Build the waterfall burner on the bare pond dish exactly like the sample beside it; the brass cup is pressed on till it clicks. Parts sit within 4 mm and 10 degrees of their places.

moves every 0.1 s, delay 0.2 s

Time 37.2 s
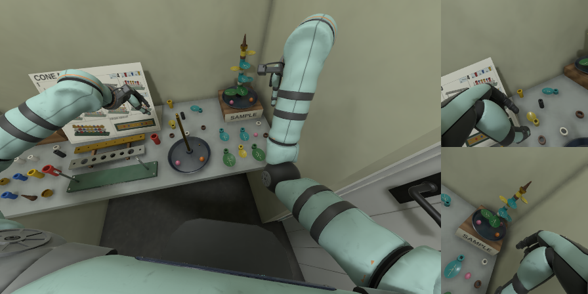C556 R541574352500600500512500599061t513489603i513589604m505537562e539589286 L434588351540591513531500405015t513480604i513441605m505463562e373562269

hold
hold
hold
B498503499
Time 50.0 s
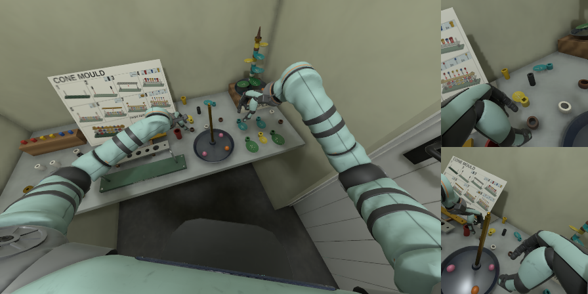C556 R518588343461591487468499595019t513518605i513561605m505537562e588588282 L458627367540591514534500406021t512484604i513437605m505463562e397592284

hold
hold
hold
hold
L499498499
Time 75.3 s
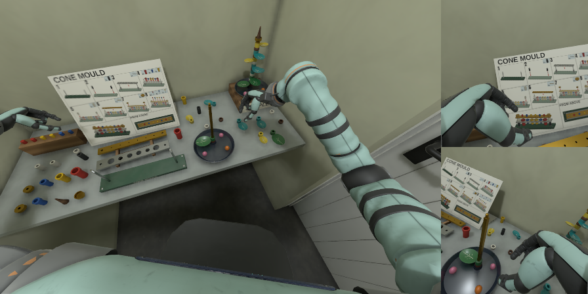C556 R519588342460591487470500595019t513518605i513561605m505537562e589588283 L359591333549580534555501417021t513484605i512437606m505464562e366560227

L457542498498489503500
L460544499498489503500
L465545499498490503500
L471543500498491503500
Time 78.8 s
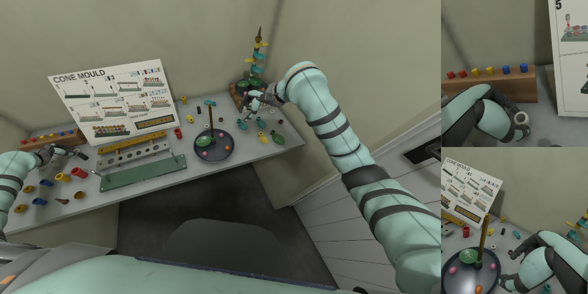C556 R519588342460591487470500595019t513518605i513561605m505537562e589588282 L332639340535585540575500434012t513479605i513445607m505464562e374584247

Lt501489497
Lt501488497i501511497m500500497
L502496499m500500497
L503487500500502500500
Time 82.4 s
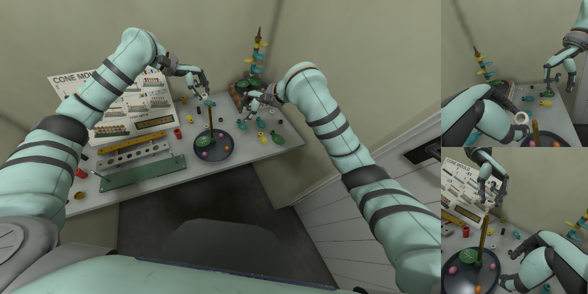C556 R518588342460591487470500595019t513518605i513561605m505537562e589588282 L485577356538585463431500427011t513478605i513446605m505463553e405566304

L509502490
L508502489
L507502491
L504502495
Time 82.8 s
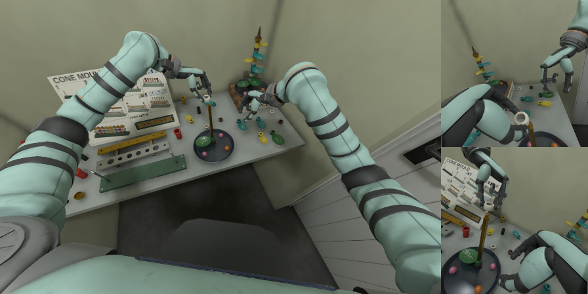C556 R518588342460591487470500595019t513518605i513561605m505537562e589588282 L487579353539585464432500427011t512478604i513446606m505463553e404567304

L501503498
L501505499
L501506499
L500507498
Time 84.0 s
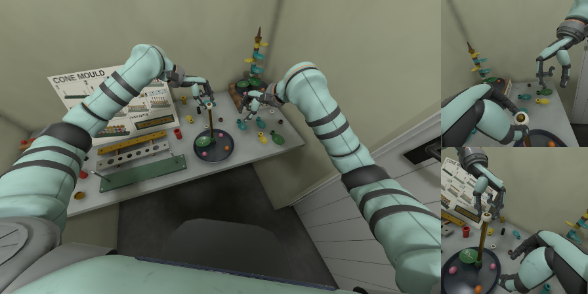C556 R518588342460591487470500595019t513518605i513561605m505537562e589588282 L488586352539585464432500427011t512478604i513446606m505463553e405572302

L500536499t501494499i500507498
L500539499t501495499i500506499m500500502
L500539499t501494499i501506499
L500539499m500500503
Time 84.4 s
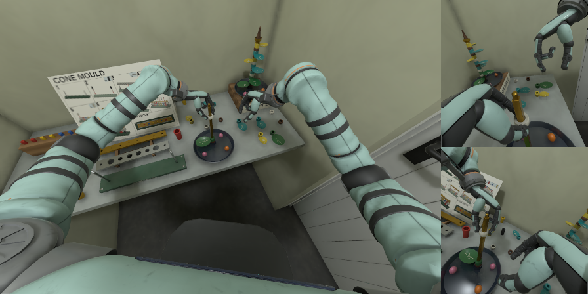C556 R518588342460591487470500595019t513518605i513561605m505537562e589588282 L488599352539585464432500427011t512478605i513446606m505463553e406578300

L500538499t500493499i501508498
L501537499t500492498m500500501
L501534498t500491498i501509497m500500499
L500525499t501489497i502510497m500500498
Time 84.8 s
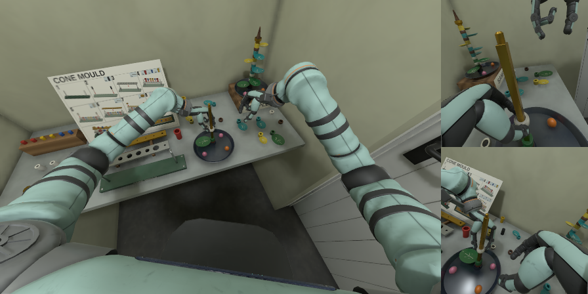C556 R518588342460591487470500595019t513518605i513561605m505537562e589588282 L488619352539585464432500427011t513478605i512446606m505463556e409589295

L500516499i502511497
L500508499t501490498i502509498m500500498
L500501499t501494499i501506499m500500499
Lt500495499m500500501
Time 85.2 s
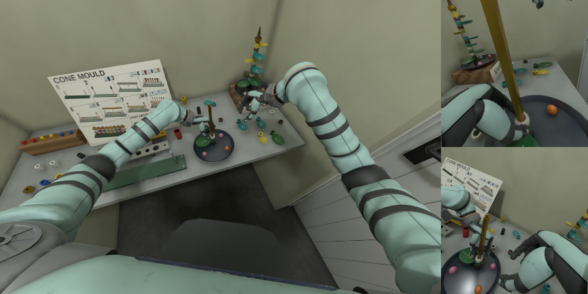C556 R518588342460591487470500595019t513518605i513561605m505537562e589588282 L488628352539585464432500427011t513478604i513446606m505463554e411593293

Lm500500502
Lt500496499i500505499
Lt500498500i500502500m500500499
Lt500501500i500499500
Lt500501500i500499500
Lt500502500i500498500
Lt500502500i500497500
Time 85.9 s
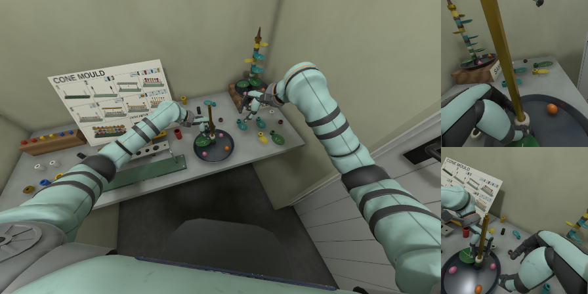C556 R518588342460591487470500595019t513518605i513561605m505537562e589588282 L488628352539585464432500427013t513479605i513444606m505463554e411593293

Lt500505500i500493500m500500501
Li500494499m500501505
Lt500503500m500500505
Lm500500505
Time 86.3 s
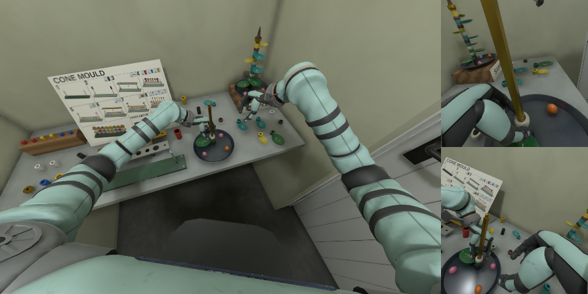C556 R518588342460591487470500595019t513518605i513561605m505537562e589588282 L488628352539585464432500427019t513483605i513439606m505463554e411593293

R500496499 L500497499m500500504
R501487499500497501500 L495488503m500500504
R502476499500494501500 L489476507500499500500i500501500
R501462499500492500500 L481464508501498501500
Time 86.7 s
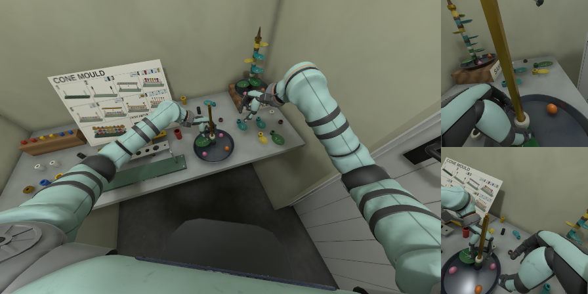C556 R518588342460591487470500595019t513518605i513561605m505537562e589588282 L488628352539585464432500427022t512484605i513437605m505463560e411593293

R500450500501491500500 L473454506502497502500
R500444499500489500500e497461520 L467451500502495502500t500499500
R500440499500488500500e494458520 L463451494502494503500
R499439499500489500500e492455518 L462454488502493504500
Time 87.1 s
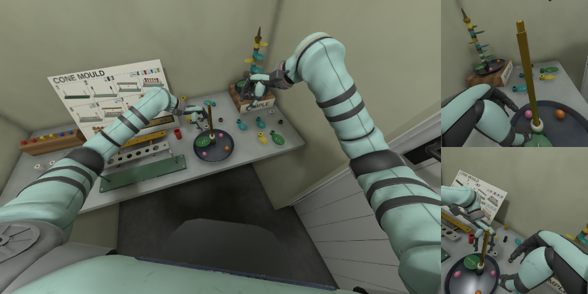C556 R519573342461591483459500591019t513518605i513561605m505537562e590576288 L480613356539586467434500425021t512485605i513438605m505463562e404585294

R499440499500489500500e490454515 L464459485502493504500
R500444498500489500500e489455511 L471468487502494503500
R500449498500490501500e488459508 L480478490502495503500
R500460499501491501500e489468505 L491488494
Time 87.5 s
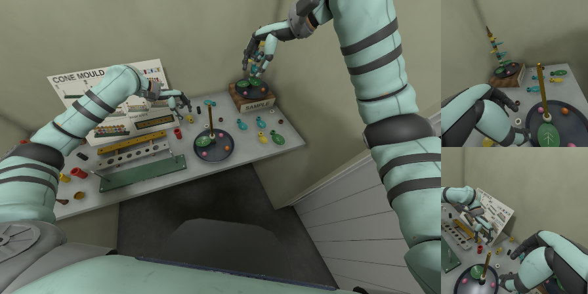C556 R519543342466591475442500581019t513518605i513561605m505537562e586551297 L462592351537590476444500417021t513484605i513438605m505463562e386570287

R501472500501493500500e489477504
R501485500 L501498499
hold
hold
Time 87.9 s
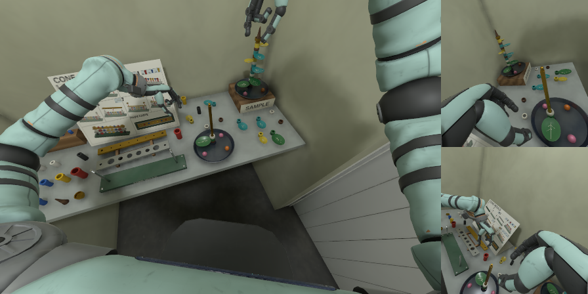C556 R518528342469591472432500573019t513518605i513561605m505537562e582540299 L458588350536591478447500415021t513484605i513438605m505463562e384568286

hold
L501499498500499500500
hold
R502499498 L500498499500500500500
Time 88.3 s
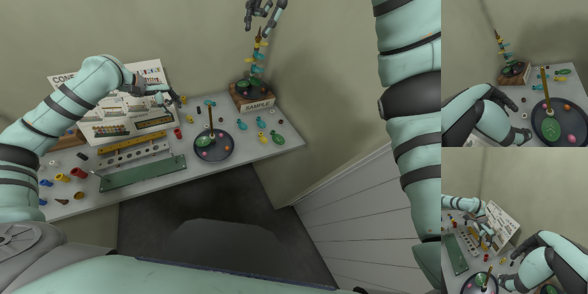C556 R518528342469591472432500574019t513518605i513561605m505537562e582540299 L458588350536591478447500415021t513484605i513438605m505463562e384568285

hold
L501498499
hold
hold
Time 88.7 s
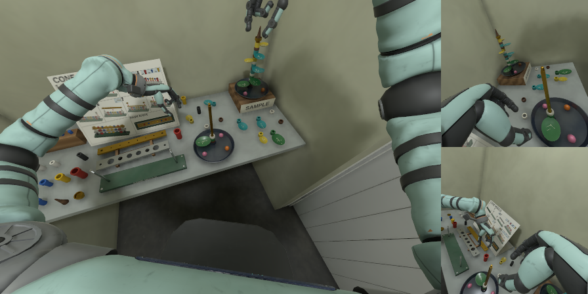C556 R518528342469591472432500574019t513518605i513561605m505537562e583540298 L458588350536591478447500415021t513484605i513438605m505463562e384567285

B500501500
B499507500
B497518500
B495530500
B493542501
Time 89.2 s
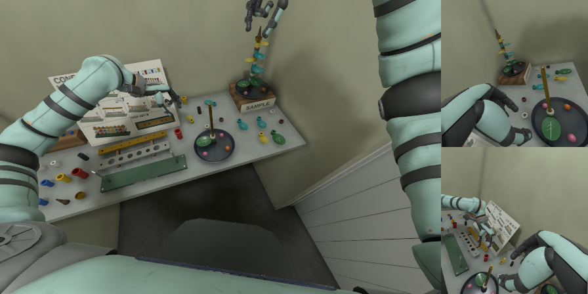C556 R518528342468591472432499574019t513518605i513561605m505537562e582540298 L458588350535591478447500415021t513484605i513438605m505463562e383567285

B492551501
B491557501
B490560501
B490561500
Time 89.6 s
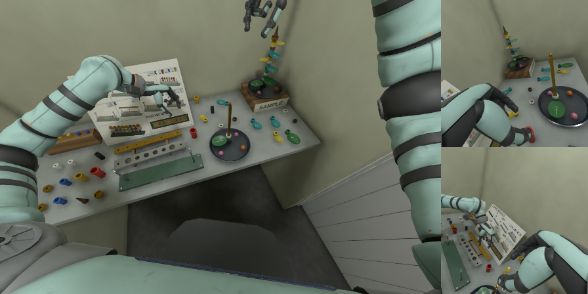C556 R518528342469591472432500574019t513518605i513561605m505537562e582540299 L458588350536591478447500415021t513484605i513438605m505463562e384567285

B491558500
B492552501
B493545501
B494535501
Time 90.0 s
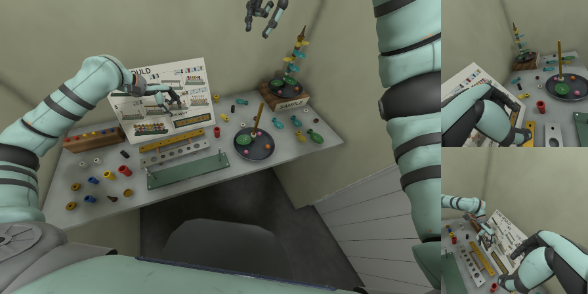C556 R519528342469591472432500574019t513518605i513561605m505537562e584540299 L459588350536591478447500415021t513484605i513438605m505463562e385567286

B496522500
B499510500
hold
hold
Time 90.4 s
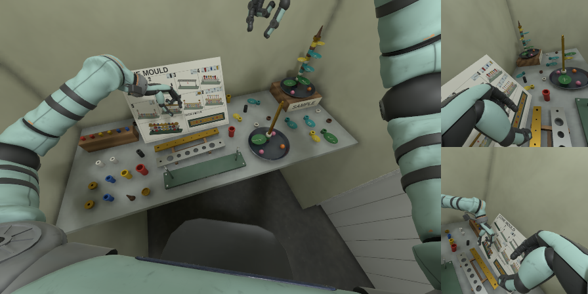C556 R520528342469591472432500574019t513518605i513561605m505537562e586541298 L460588350536590478447501415021t513484605i513438605m505463562e387567286

hold
R496498498
hold
hold
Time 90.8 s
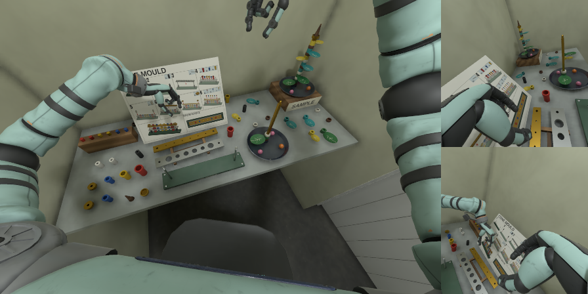C556 R518528342469591472432500574019t513518605i513561605m505537562e582540298 L458588350536591478447500415021t513484605i513438605m505463562e383567285

hold
hold
hold
hold
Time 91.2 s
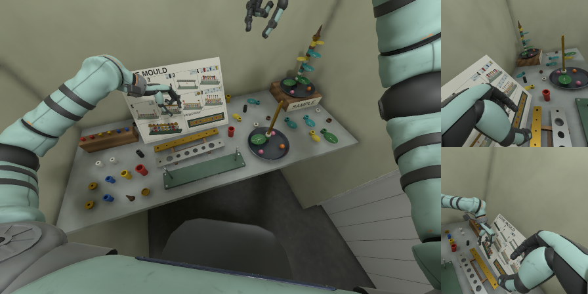C556 R519528342469591472432500574019t513518605i513561605m505537562e583540299 L458588350536591478447500415021t513484605i513438605m505463562e384567285

R500503499e506499499 L500503499e499500502
R500512500e513501498 L500512499e497503503
R501520500499500500500e515507499 L501520500499500500500e496509504
R502525501e515512500 L501524500e496512504
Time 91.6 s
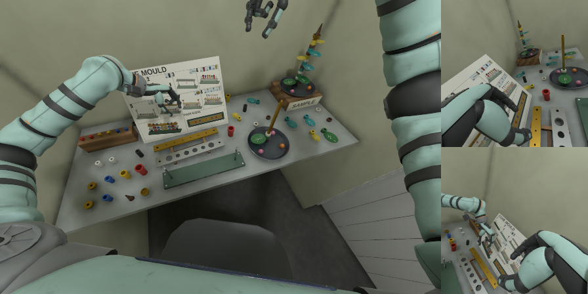C557 R518528342469591472432500574019t513518605i513561605m505537562e584539298 L458588349536591478447500415021t513484605i513438605m505463562e383566285

R502523501e512515502 L501523500e496514504
R501519498e509515503 L501519499e496515504
R501519497e509516503 L500519498e496515504
R500518497e508515504 L500518498e496514504
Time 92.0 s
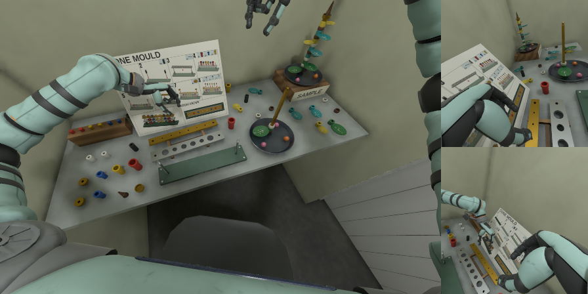C559 R518529337469591471432501574019t513518605i513561605m505537562e589533292 L458589344536590477447499415021t513484605i513438605m505463562e380560281

R500515497e507514504 L501516498e497514505
R501511497e506511504 L501511498e496511505
R501503496501500500500e504504502 L500502498501500500500
R501497496e501498500
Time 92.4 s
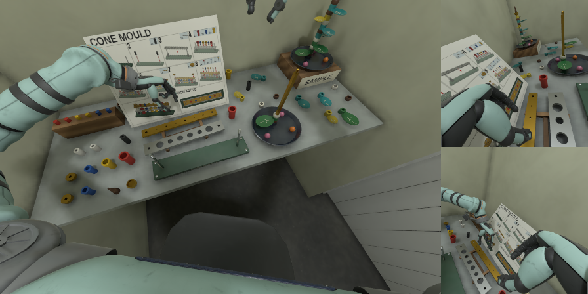C562 R517525330469591471432500574019t513518605i513561605m505537562e594527287 L457585337536590477447499415021t513484605i513438605m505463562e377554275

hold
L501499497
hold
Rt500499500i500501500
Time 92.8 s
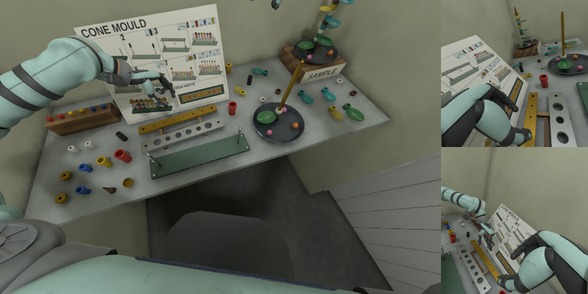C563 R517523328469591472432500574019t513518605i513561605m505537562e594525286 L456583336536591478447500415021t513484605i513438605m505463562e376552274

R508504502500502501500
R518508502500504501500
R530513502499506501500
R542519504499508501500
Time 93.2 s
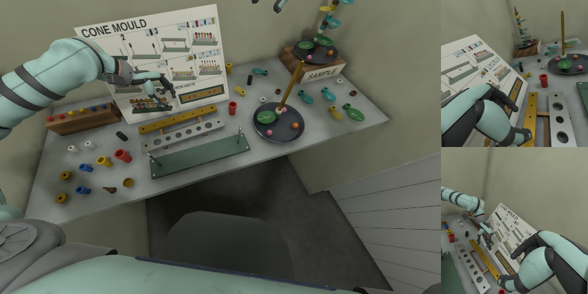C563 R520525329468591473435499576020t513517605i513562605m505537562e598527285 L457584336536591478447500415021t513484605i513438605m505463562e376552274

R549523506499510501500
R552525507499511501500
R553526506499511501500
R553527505499511501500
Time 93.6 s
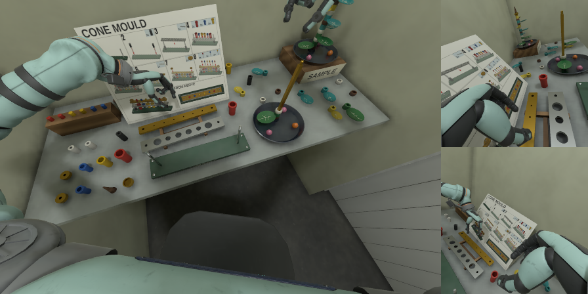C563 R540535332462589477447499584020t513517605i513562605m505537562e611535275 L457583336536591478447500415021t513484605i513438605m505463562e376552274

R552527505499512502500
R552526506499514502500
R552526505499515501500
R552527505499515501500
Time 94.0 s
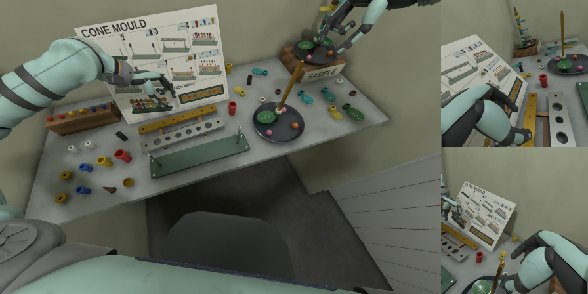C563 R563547336455588484464499593020t513517605i513562605m505537562e622541262 L457583336536591478447500415021t513484605i513438605m505463562e376552274

R551527504500516501500
R551528504500518501500
R551528504500520501500
R550529504500521500500
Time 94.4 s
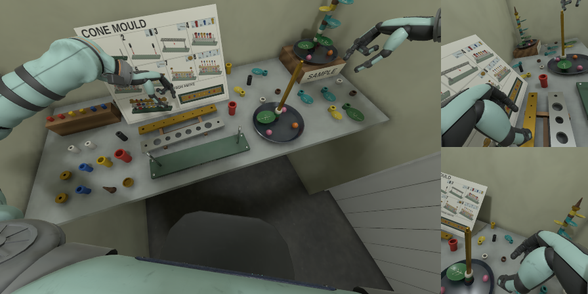C563 R586560338450587495488499599020t513517605i513562605m505537562e628545249 L456583336536591478447500415021t513484605i513438605m505463562e376553275

R547531504500522499500
R545533505500523499500
R543537507499523498500
R539540508498522497500
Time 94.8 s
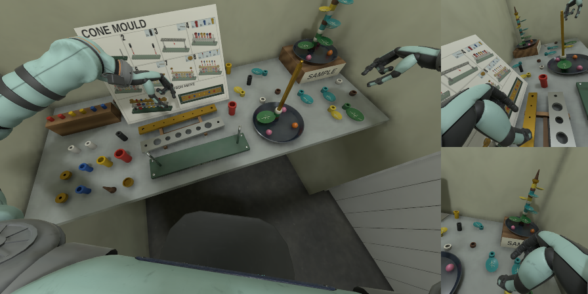C563 R608574341451586511521499598020t513517605i513562605m505537562e631546240 L456583336536591478447500415021t513484605i513438605m505463562e376553275

R533541510498518496500
R526542511498514495500
R517535509498510496500
R509526507499507497500
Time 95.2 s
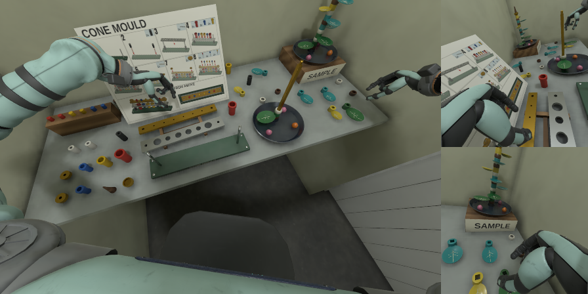C563 R622591345458589520545501589020t513517605i513562605m505537562e631550240 L456583337536591478447500415021t513484605i513438605m505463562e376553275

R503515504500504498500
R499505501500502499500
hold
hold
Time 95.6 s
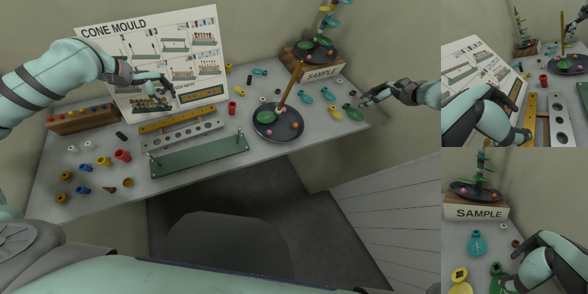C563 R626601348463590522553501585020t513517605i513562605m505537562e629556244 L456583336536591478447500415021t513484605i513438605m505463562e376552275

hold
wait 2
R498497500
hold
hold
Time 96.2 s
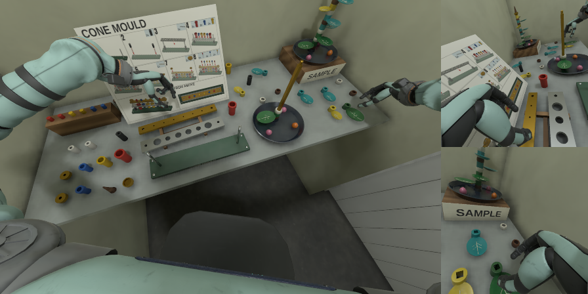C563 R626601348463590522553501585020t513517605i513562605m505537562e629556244 L456583336536591478447500415021t513484605i513438605m505463562e376553275

R497505503500502500500
R495512508500504499500
R494517510501504499500
R494518508501504500500
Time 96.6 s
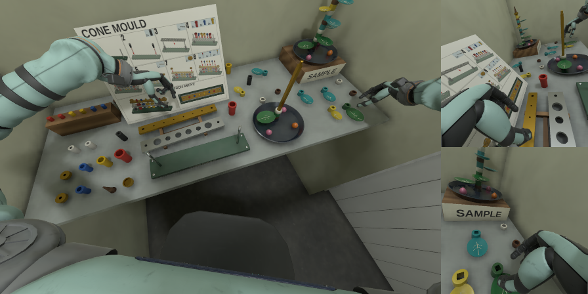C563 R625603350464590523555501584020t513517605i513562605m505537562e628558246 L456583337536591478447500415021t513484605i513438605m505463562e376553275

R495516505500503500500
R497512502
hold
R500500498
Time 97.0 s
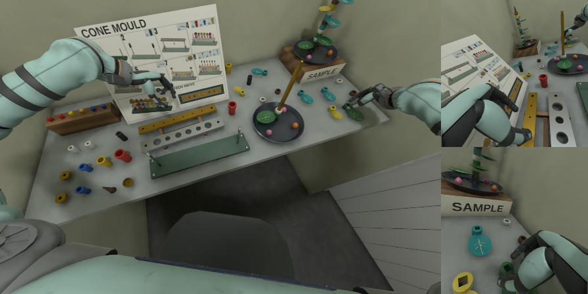C563 R623611353465591525558500581020t513517605i513562605m505537562e626563249 L457583336536591478447500415021t513484605i513438605m505463562e376552274

hold
hold
Rt500503500i500497500
Rt500506500i500495500
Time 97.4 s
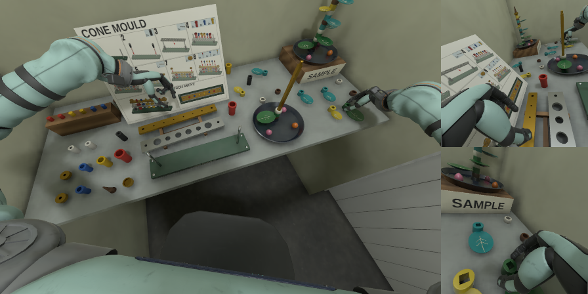C563 R623612353466591525558500581020t513517605i513562605m505537562e626563249 L456583336536591478447500415021t513484605i513438605m505463562e376553275

R500498499i500495500
Rt500505500i500495500
Rt500504500i500495500
R500499499t500504500i500495500
Rt500502499i500497499
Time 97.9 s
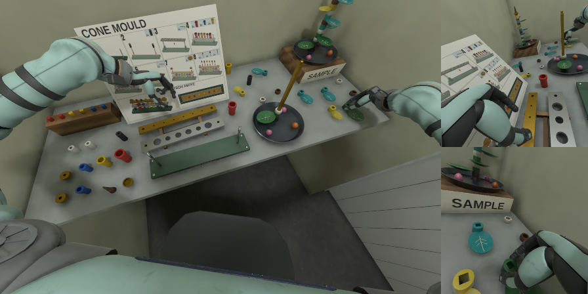C563 R623612353466591525558500581011t513523605i513556606m505537562e626563249 L457583336536591478447500415021t513484605i513438605m505463562e376553275

Rt501507498i501493498m500500499
Rt501511496i502489496m500500497
Rt501512496i502488496
Rt501512497m500500497
Rm500500497
R498496498
R492489497501501500500m500500497
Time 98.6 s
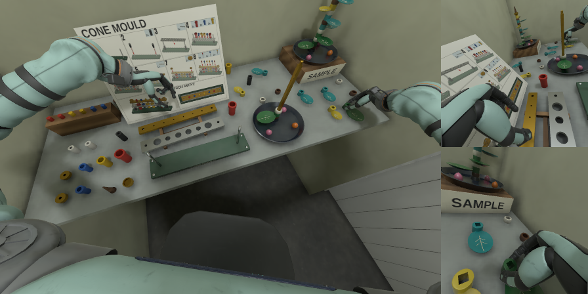C563 R623612353466591525558500581009t513524604i514554605m506537558e626563249 L457583336536591478447500415021t513484605i513438605m505463562e376553275

R484479496501502501500
R473468493501502502500
R464460490501503502500m500500498
R458456489501504502500
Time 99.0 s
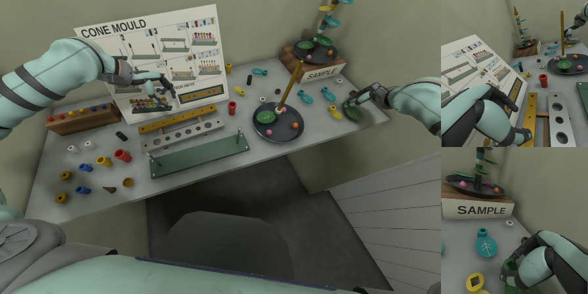C563 R616604352465590527560500580009t513524604i514554605m506537555e628559247 L456583336536591478447500415021t513484605i513438605m505463562e376552274

R456454488501504502500
R455453488500504502500
R455453488500505502500
R454454488499506501500
